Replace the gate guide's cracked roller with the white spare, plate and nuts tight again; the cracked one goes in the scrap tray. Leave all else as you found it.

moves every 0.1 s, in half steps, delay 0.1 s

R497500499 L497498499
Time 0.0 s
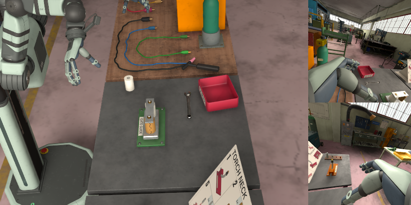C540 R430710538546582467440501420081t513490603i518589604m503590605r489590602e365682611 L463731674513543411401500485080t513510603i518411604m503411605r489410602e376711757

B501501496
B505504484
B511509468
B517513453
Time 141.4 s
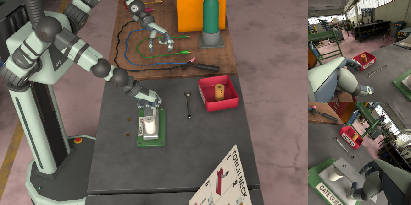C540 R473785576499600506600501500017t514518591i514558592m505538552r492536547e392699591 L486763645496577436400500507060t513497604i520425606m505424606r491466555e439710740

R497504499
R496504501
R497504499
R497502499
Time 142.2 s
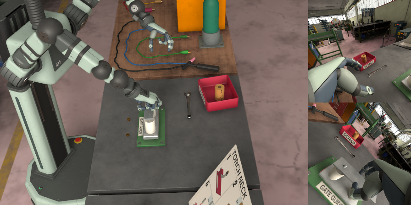C540 R473788575499600506600501500017t514518591i514558592m505538552r492536547e393700590 L486763645496577436400500507060t513497604i520425606m505424606r491466555e439710740

hold
hold
hold
hold
hold
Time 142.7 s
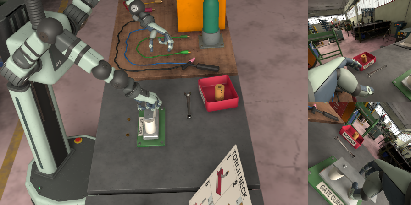C540 R473787575499600506600501500017t514518591i514558592m505538552r492536547e392700591 L486763645496577436400500507060t513497604i520425606m505424606r491466555e439710740

hold
R498498501
hold
R498500501
R498502501
R498504501
hold
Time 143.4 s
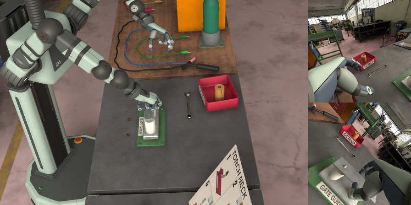C540 R473788575499600506600501500017t514518591i514558592m505538552r492536547e393700590 L486763645496577436400500507060t513497604i520425606m505424606r491466555e439710740

R498502501
R498504501
R498504501
R498504501
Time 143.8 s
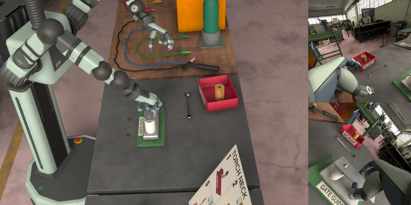C540 R473789575499600506600501500017t514518591i514558592m505538552r492536547e393701590 L486763645496577436400500507060t513497604i520425606m505424606r491466555e439710740

hold
R497502499
R498498501
hold
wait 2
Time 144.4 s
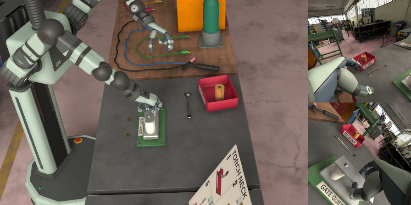C540 R473789575499600506600501500017t514518591i514558592m505538552r492536547e393701590 L486763645496577436400500507060t513497604i520425606m505424606r491466555e439710740

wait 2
Rt500507498i501493498
Rt500501500i500499500
Rt500499500i500501500
hold
Rt500498500i500502500
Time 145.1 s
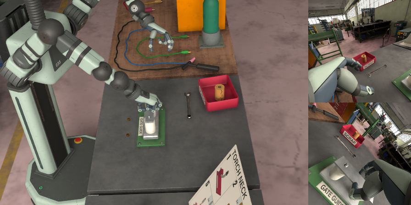C540 R473789576499600506600501500017t514518592i514558592m505538552r492536547e393701590 L486763645496577436400500507060t513497604i520425606m505424606r491466555e439710740

Rt500498500i500502500
R496500498t499494500i499505500
Rt498493499i499508499m500499504r500499504
Rt499496499m500498506
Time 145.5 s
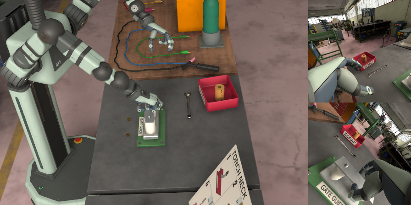C540 R473789576499600506600501500025t513513591i513563592m505538553r492535548e393701590 L486763645496577436400500507060t513497604i520425606m505424606r491466555e439710740

Rm500500506r500499505
Ri500501500m500500505r500499505
Rm500500504
R497496499m500499504
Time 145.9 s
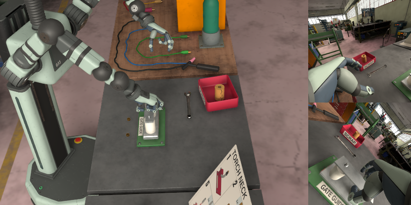C540 R473789576499600506600501500028t513511591i513567591m505537560r492534554e393701590 L486763645496577436400500507060t513497604i520425606m505424606r491466555e439710740

R497492499r500500501
R497480499
R498466501
R498458501
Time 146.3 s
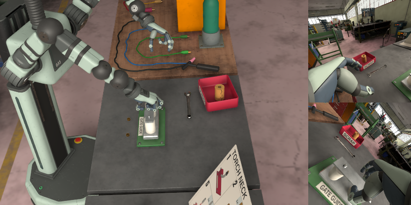C540 R473785576499600506600501500027t513511591i513567592m505536563r492534555e392699591 L486763645496577436400500507060t513497604i520425606m505424606r491466555e439710740

R497456499
R497468499
R497484499
hold
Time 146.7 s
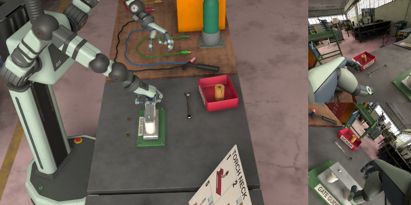C540 R473779576499600506600501500027t513511591i513567592m505536563r492534555e389697592 L486763645496577436400500507060t513497604i520425606m505424606r491466555e439710740

hold
hold
R488498503500498500500t501503500i501496500
R478498510500496500500t501505500i501495500
R466498518499494498500
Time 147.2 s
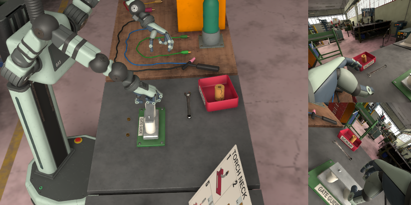C540 R472779576499600506600501501026t513512591i514565592m505536563r492534555e388696592 L486763645496577436400500507060t513497604i520425606m505424606r491466555e439710740

R459500522497494499500i500495500
R455500523497492499500t500502500i500495500
R455500523500492500500
R455500523500492500500t500502500
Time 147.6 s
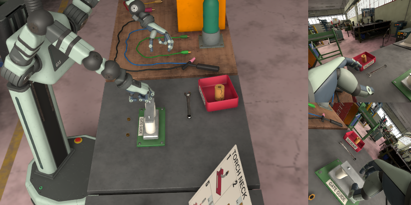C540 R464779581499600505600501506018t513517591i514559592m505536563r492534555e383691595 L486763645496577436400500507060t513497604i520425606m505424606r491466555e439710740

R455502523497492499500t501503500
R455506523497492499500t500500499i500499500
R458514520498492501500t501504499i501495498m500500498r500500499
R465526516497490499500t500502500i500501500m500501500r500500501
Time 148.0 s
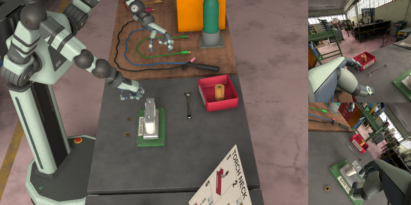C540 R455780585499600503599500512015t514519590i514557592m505536563r492534555e378688598 L486763645496577436400500507060t513497604i520425606m505424606r491466555e439710740

R473536513499490498500t500503500i500497499m500500499r499500500
R481542510499490498500t500500501i499503501m500500501r500500501
R489544505497492499500
R494546502498492501500
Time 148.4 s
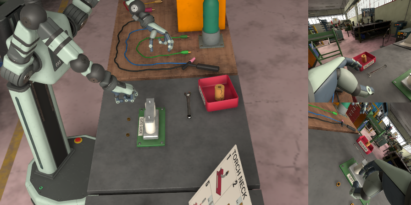C540 R450788588500600502598500519012t514521590i514556591m505536562r491534555e381690597 L486763645496577436400500507060t513497604i520425606m505424606r491466555e439710740

R496548501500492500500i500501500
R497546499499492498500
R497544499499494498500
R497532499499496498500
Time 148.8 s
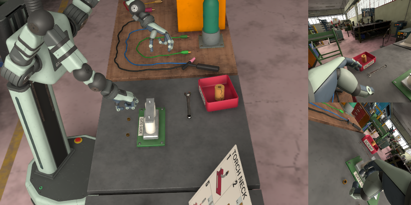C540 R450798588500600500597500525014t514521591i514558591m505536562r492534556e388695593 L486763645496577436400500507060t513497604i520425606m505424606r491466555e439710740

R497520499
R498508501500498500500
R498502501
hold
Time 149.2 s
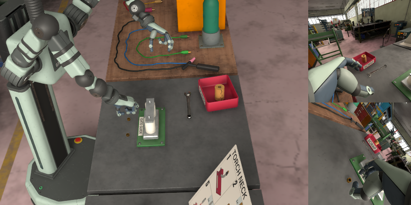C540 R450802588500600500596500526014t514521591i514558591m505536562r492534556e389697592 L486763645496577436400500507060t513497604i520425606m505424606r491466555e439710740

hold
hold
R499512498500496500500
R500526500500494500500
R500534500500494500500
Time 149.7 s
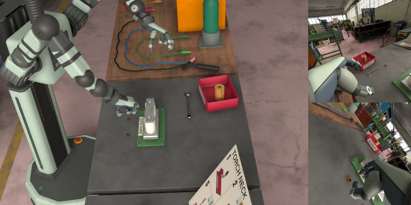C540 R450804588500600500596500528014t514521591i514558591m505536562r492534556e391699590 L486763645496577436400500507060t513497604i520425606m505424606r491466555e439710740

R498534501
R497524499500498500500
R497514499
hold
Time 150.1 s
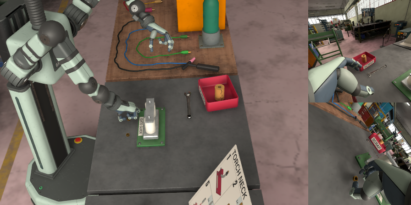C540 R450810588500600500595500531014t514521591i514558591m505536562r492534556e394702588 L486763645496577436400500507060t513497604i520425606m505424606r491466555e439710740

hold
hold
R498502501
R498504501
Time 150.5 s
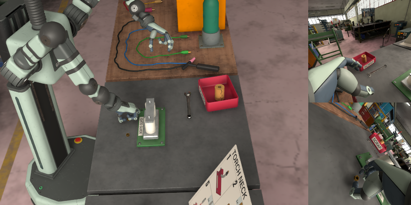C540 R450811588500600500595500531014t514521591i514558591m505536562r492534556e395703588 L486763645496577436400500507060t513497604i520425606m505424606r491466555e439710740

R497508499
R499508498
R497498499
hold
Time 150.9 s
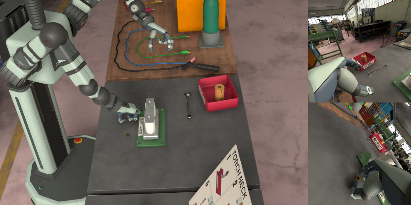C540 R450812588500600500595500531014t514521591i514558591m505536562r492534556e395703588 L486763645496577436400500507060t513497604i520425606m505424606r491466555e439710740

hold
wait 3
Rt500502500i500499501
Rt500505499i500495500
hold
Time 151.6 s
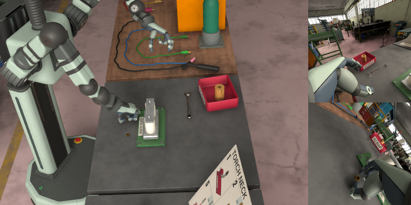C540 R450812588500600500595500531013t514521591i514557592m505536562r492534556e395703588 L486763645496577436400500507060t513497604i520425606m505424606r491466555e439710740

Ri501495500
R497500499i501495500
Rt500501500i500495500
Rt500502500i500495500
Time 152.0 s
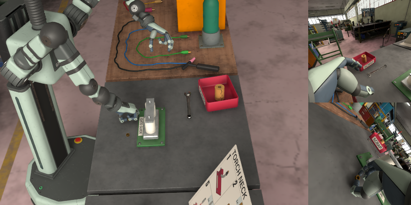C540 R450812588500600500595500531006t514526590i515551592m505536562r492534556e395703588 L486763645496577436400500507060t513497604i520425606m505424606r491466555e439710740

Rt500503500i500495500
Rt500499500i500499500
Rt501502499i501498498m500500499r500500499
Rt501504498i501496497m500500497r500500497
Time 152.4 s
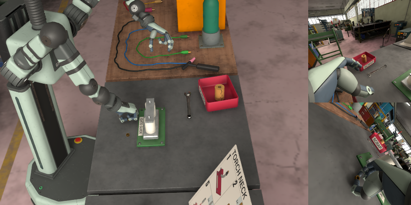C540 R450811588500600500595500531004t514526590i515548592m505536562r492534556e395703588 L486763645496577436400500507060t513497604i520425606m505424606r491466555e439710740

Rt501506497i501495497
R497498499t501506498i501494498m500500497
Rm500500497r500500498
Rr500500498
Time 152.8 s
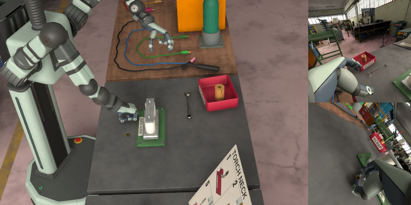C540 R450812588500600500595500531003t515527590i516548591m506536559r492534553e395703588 L486763645496577436400500507060t513497604i520425606m505424606r491466555e439710740

Rt501506498i501494497m500500497r500500498
Rr500500498
hold
Rm500500498r500500498
hold
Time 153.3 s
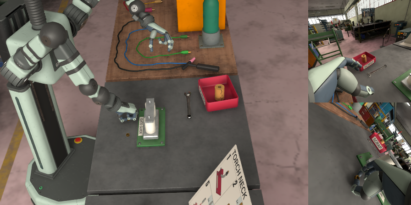C540 R450811588500600500595500531003t515527590i516548592m506537555r492534549e395703588 L486763645496577436400500507060t513497604i520425606m505424606r491466555e439710740

hold
Rm500501498r500501498
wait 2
R497496499
R497490499r500501500
R497480499
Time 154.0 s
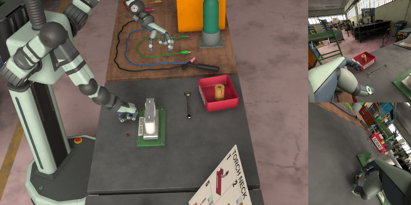C540 R450811588500600500595500531003t515527590i516548592m506538553r492535547e394702588 L486763645496577436400500507060t513497604i520425606m505424606r491466555e439710740

R497468499
R497444499
R498422501
R498406501
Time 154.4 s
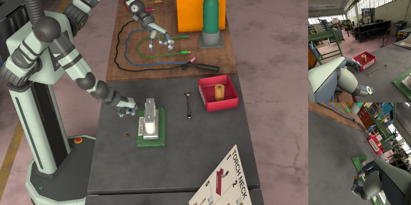C540 R450800588500600500595500530003t515527590i516548592m506538553r492536547e388696591 L486763645496577436400500507060t513497604i520425606m505424606r491466555e439710740

R507400500500502500500
R538416496
R569440493500502500500
R591470493
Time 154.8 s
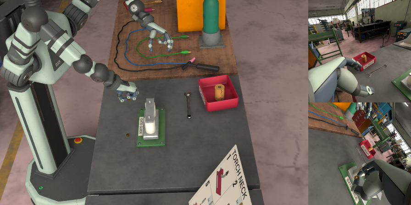C540 R458782588500600500596500529003t515527590i516548592m506538553r492536547e382691595 L485763645496577436400500507060t513497604i520425606m505424606r491466555e439710740

R595492492500502500500
R570512494
R538522496
R512520499501500497500
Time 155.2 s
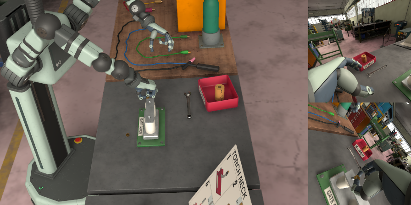C540 R473784587499600500596501528003t515527590i516548592m506538553r492536547e392698593 L486763645495577436400500507060t513497604i520425606m505424606r491466555e439710740

R502512499
hold
hold
hold
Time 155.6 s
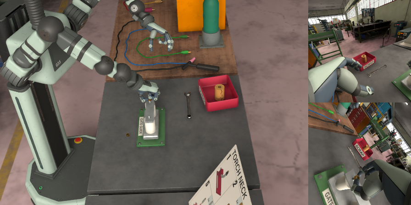C540 R474785586500600500596500528003t515527590i516548592m506538553r492536547e393699593 L486763645496577436400500507060t513497604i520425606m505424606r491466555e439710740

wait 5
R497500499
R499502498
R499504498
R499504498
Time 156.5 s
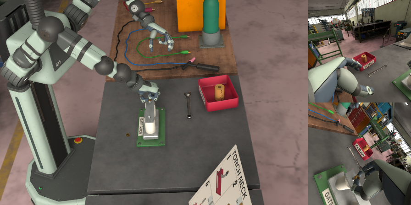C540 R474786586500600500596500528003t515527590i516548592m506538553r492536547e393700592 L486763645496577436400500507060t513497604i520425606m505424606r491466555e439710740

R497504499
R497498499
hold
hold
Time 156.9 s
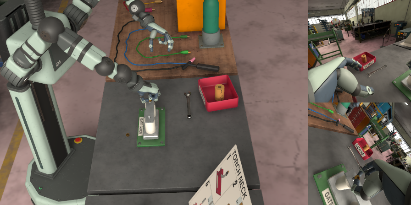C540 R474786586500600500596500528003t515527590i516548592m506538553r492536547e393700592 L486763645496577436400500507060t513497604i520425606m505424606r491466555e439710740

hold
hold
hold
hold
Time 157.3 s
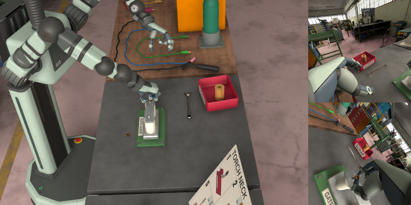C540 R474786586500600500596500528003t515527590i516548592m506538553r492536547e393700592 L486763645496577436400500507060t513497604i520425606m505424606r491466555e439710740

R497498502
hold
R497500502
R496502501
R497504499
